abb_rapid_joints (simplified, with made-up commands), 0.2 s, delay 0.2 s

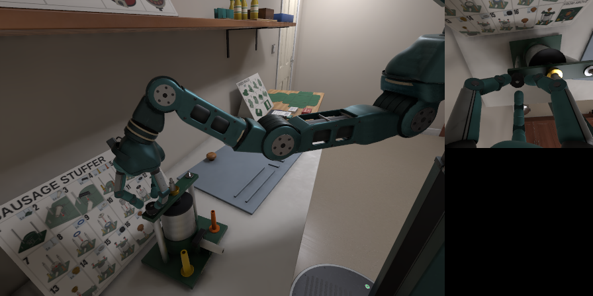R joints -39 81 45 10 -87 168, 570 419 1085, 0 0 -100, -59 -81 0, 28, tips 0 -25 151, 17 10 152, -20 11 151. Torso joints 578. Base. Camera 238 673 1414, 42 -77 -47, -89 -46 -5
MoveAbsJ [-38.8,80.6,45.2,9.8,-86.7,168.0], v10, fine, tool0;
g_MoveTo 28.4;
Set_thumb [0.0,-24.5,151.1];
Set_index [17.4,10.1,151.5];
Set_middle [-19.8,11.4,151.3];
Set_torso [578.0];
Set_base [0.0,0.0,0.0];

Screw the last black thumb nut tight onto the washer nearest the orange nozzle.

MoveAbsJ [-34.3,78.1,62.8,7.3,-101.4,169.1], v400, fine, tool0;
g_MoveTo 34.9;
Set_thumb [0.0,-26.1,152.3];
Set_index [22.4,13.1,152.5];
Set_middle [-22.9,12.5,152.4];
